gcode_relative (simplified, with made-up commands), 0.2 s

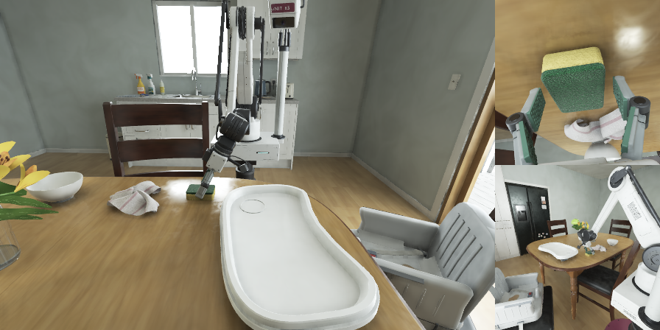R 620 -146 791, 0 -47 -89, 100 1 0, 86. Camera 1332 12 1163, -93 0 -37, 0 100 2

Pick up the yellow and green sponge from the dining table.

G91 G1 X0.0 Y-0.9 Z-3.0 A0.0 B0.0 C0.0 S84.4
